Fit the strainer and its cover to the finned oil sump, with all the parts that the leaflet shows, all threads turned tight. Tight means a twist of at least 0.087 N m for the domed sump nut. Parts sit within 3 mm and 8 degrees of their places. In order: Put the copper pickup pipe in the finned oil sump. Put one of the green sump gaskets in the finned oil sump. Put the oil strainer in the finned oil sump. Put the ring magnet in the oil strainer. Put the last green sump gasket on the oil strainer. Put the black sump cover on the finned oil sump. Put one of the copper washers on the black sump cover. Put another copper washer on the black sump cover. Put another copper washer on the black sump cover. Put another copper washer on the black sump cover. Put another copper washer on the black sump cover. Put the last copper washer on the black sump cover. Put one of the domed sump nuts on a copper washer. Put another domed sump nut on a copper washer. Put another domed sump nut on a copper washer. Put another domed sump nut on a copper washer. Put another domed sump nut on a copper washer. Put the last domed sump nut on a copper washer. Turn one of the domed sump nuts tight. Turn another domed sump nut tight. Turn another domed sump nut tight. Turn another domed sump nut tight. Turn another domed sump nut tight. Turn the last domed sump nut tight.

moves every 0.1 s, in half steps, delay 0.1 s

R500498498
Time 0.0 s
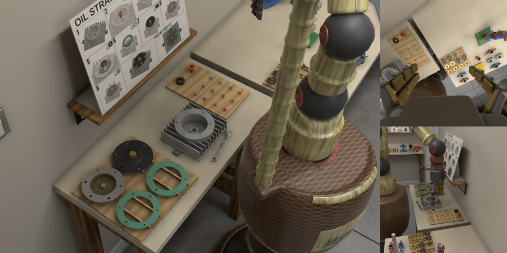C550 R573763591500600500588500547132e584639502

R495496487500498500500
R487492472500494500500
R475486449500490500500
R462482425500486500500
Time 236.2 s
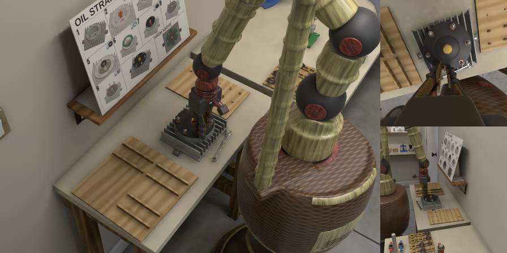C550 R515814506500600500576500565013e554649489

hold
hold
hold
hold
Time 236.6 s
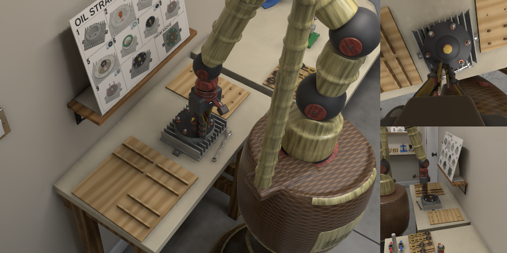C550 R515814506500600500576500565008e554649489

hold
hold
hold
R504496498500512500500
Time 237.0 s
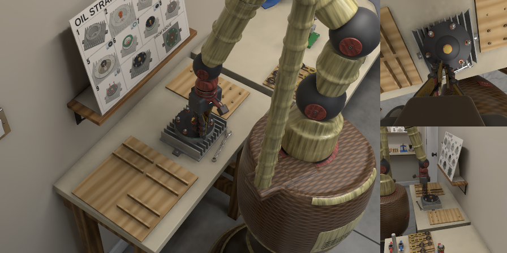C550 R515814506500600500576500565007e554649489

R504496498500526500500
R504496498500532500500
R504496498500532500500
R504496498500532502500
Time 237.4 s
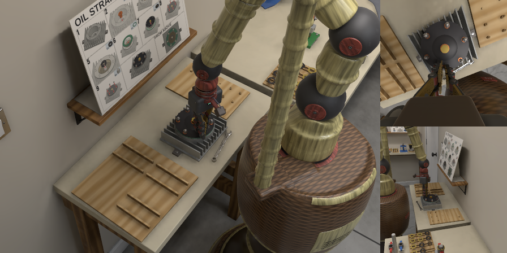C550 R515814506500600500585499552006e554649489

R504496500500532502500
R504496500500534500500
R504496500500532500500
R504496500500520500500
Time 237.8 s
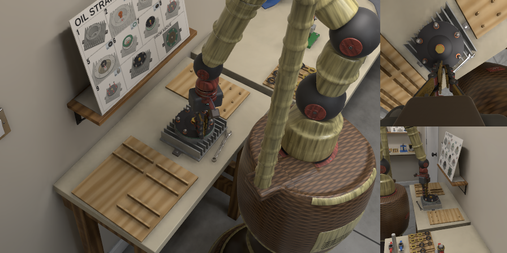C550 R515814505500600500595500530006e554649489

hold
hold
R502498500500500500500
hold
hold
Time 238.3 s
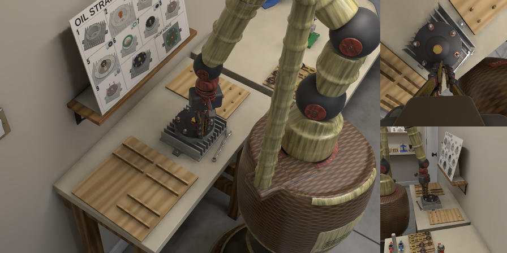C550 R515814505500600500597500522006e554649489

hold
R502498500500500500511
hold
hold
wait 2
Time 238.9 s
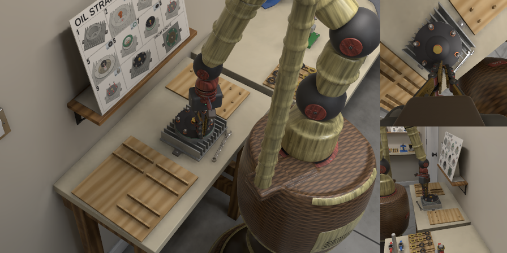C550 R515814505500600500597500522008e554649489

hold
R502498500
R502484500
R498468504500502500496
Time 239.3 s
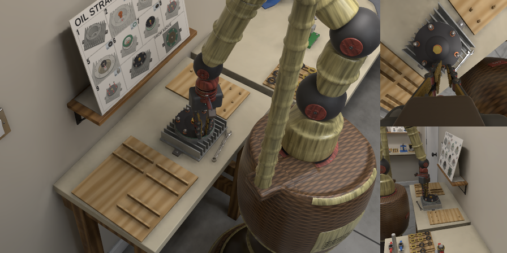C550 R515814506500600500598500522017e554649489

R478454516500504500500
R454448533500504500500
R435464545500504500500
R428488550500506500500
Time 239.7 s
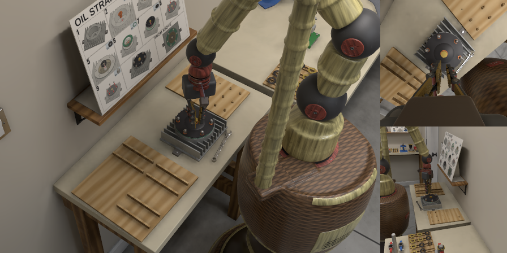C550 R508805511500600500598500520013e558646488

R441512540
R463526526502502500500
R485526512502502502500
R496518504
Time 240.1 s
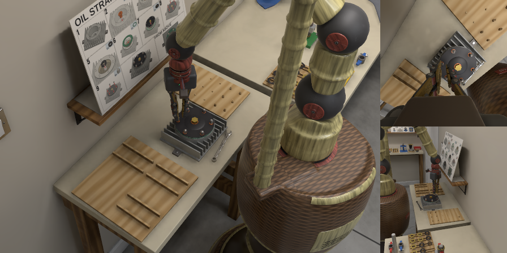C550 R496809519501600500599499517013e548650494

R502510500
R502506500
R502504500
R502502500
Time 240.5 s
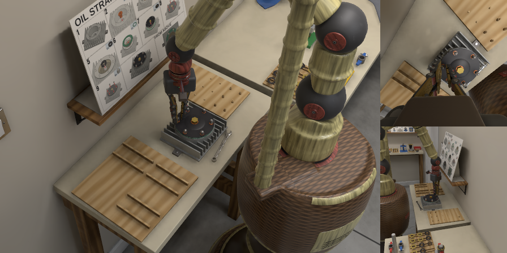C550 R496811519500600500599500517013e545652495

hold
hold
R501496490
R500496482
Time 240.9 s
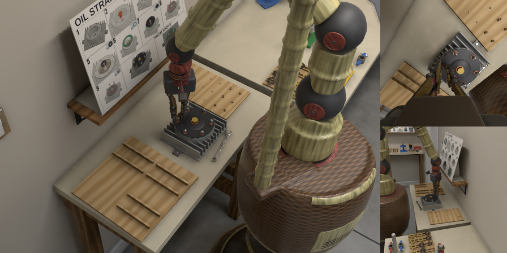C550 R496812519500600500599500517013e545652495

R511496473
R521498476
R509498525
R498500568
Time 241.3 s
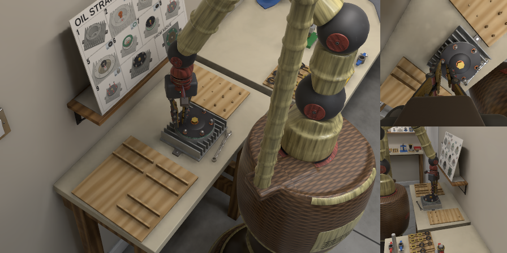C550 R497811515499600501599501517014e546651493

R491500543
R487500494
R492498461
R503496456
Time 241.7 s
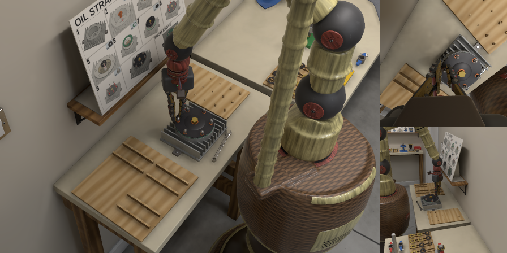C550 R494812521500600499599500516013e544653497

R512498461
R522500480
R515498532
R500496572
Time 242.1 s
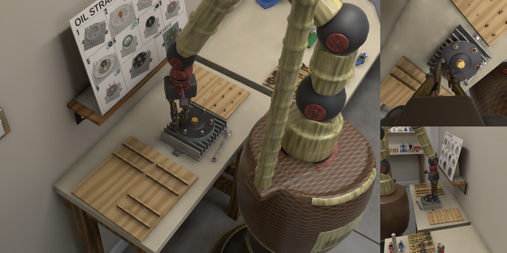C550 R496812515499600501599500517014e545652493

R491500545
R487502492
R492498461
R501496458
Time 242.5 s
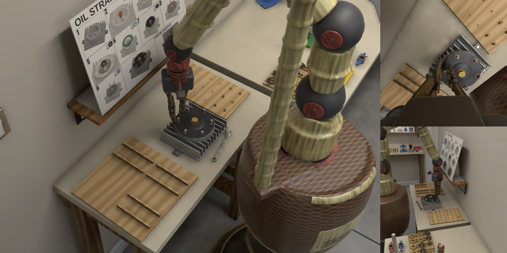C550 R494812521500600499599500517014e544653497

R512496463
R523498478
R515500530
R500498572
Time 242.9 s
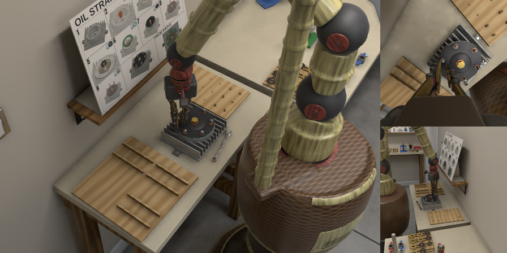C550 R497812515499600501599500517014e545652493

R491500547
R489500495
R492498459
R501496456
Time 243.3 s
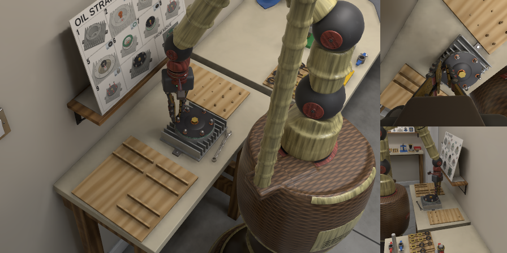C550 R494813521500600500599500517015e544653497

R512496463
R522496480
R515498530
R498498572
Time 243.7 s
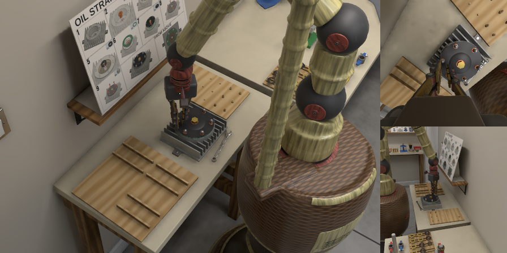C550 R497812515499600501599500517014e545652493

R491500545
R489498493
R492496461
R501496456
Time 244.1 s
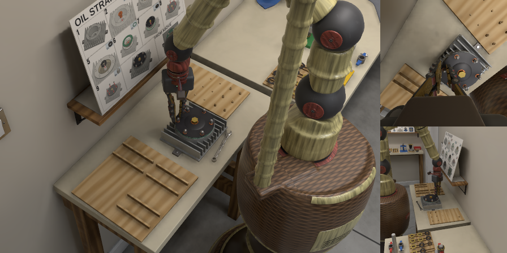C550 R494813520500600500599500517014e543653497

R512496463
R523498478
R515498532
R498498572
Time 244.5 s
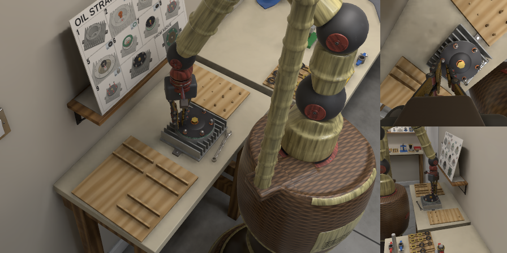C550 R497812515500600501599500517014e545652493

R491500545
R486500498
R492498463
R503496456
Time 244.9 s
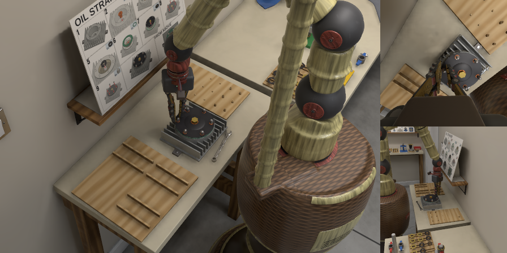C550 R494813521500600499599500517014e543653497

R520498448
R524496464
R515498528
R497498578
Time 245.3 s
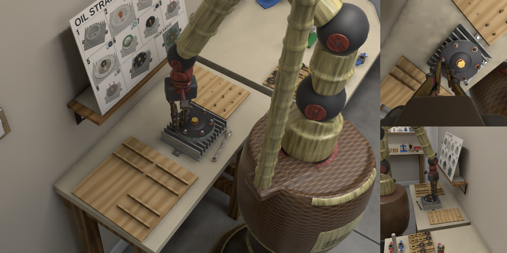C550 R497813513500600501599500517013e545652493

R490500553
R504498504500500500500
hold
hold
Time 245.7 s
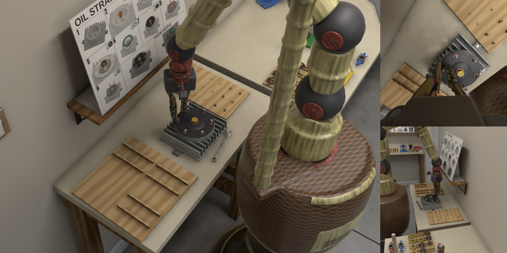C550 R496812521499600499599501517014e545653497

hold
hold
hold
R507498495
R505500491500500496500
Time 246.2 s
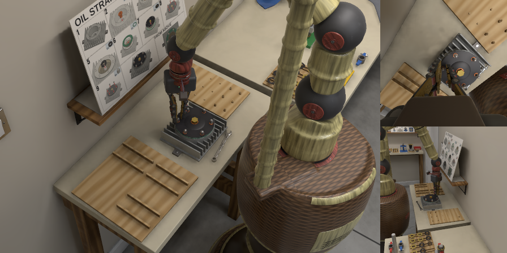C550 R496812520499600500599501517014e545652496

R505502489
R505506492
R504506496
R504504498
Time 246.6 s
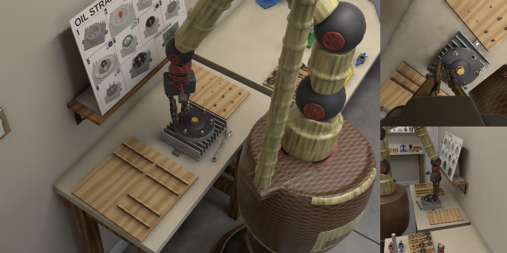C550 R496813519500600500599500517013e544653496

hold
R504498498500500500487
R504498498
hold
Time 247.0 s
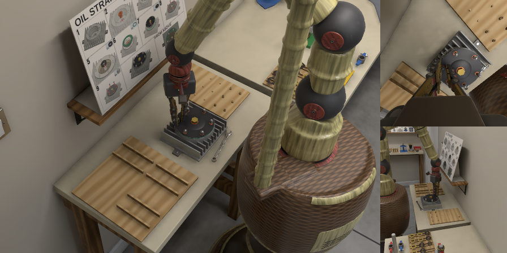C550 R496814519500600500599500517013e543653496

hold
hold
hold
hold
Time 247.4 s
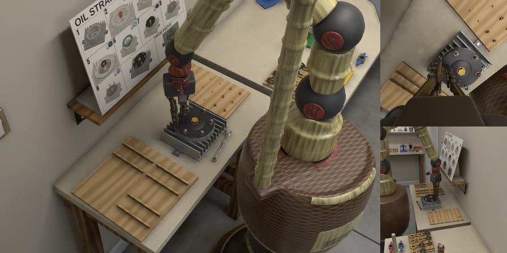C550 R496814519500600500599500517008e543653496

hold
hold
hold
hold
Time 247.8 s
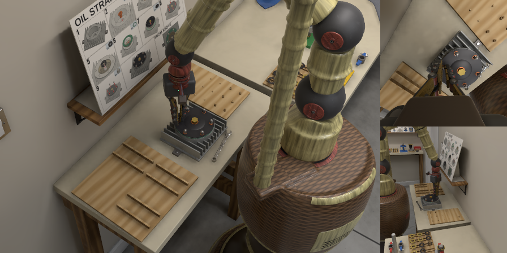C550 R496814519500600500599500516007e543653496

hold
R506496499500512500500
R506496499500526500500
R506496499498532500500
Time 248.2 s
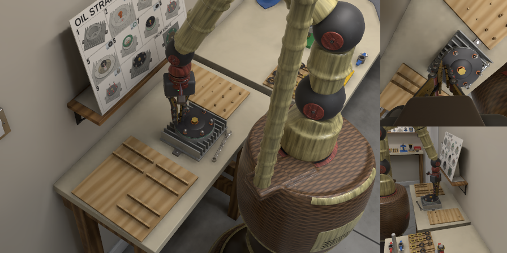C550 R496814519500600500599500510006e543653496

R506496499498532500500
R506496499500532500500
R506496499500534498500
R506496499500534498500
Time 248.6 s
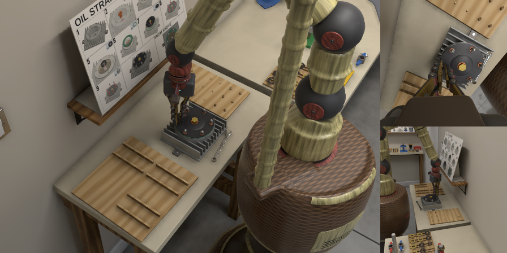C550 R496814519500600500599500487006e543653496

R506496499500532500500
R506496499500522500500
hold
hold
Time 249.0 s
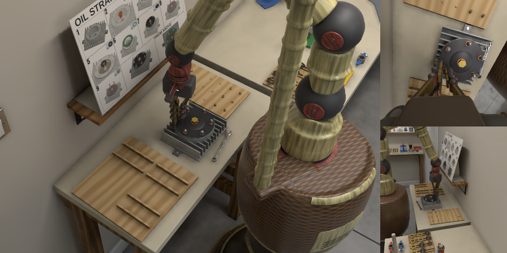C550 R496814519500600500595500470006e543653496

R502496498500500500500
hold
hold
hold
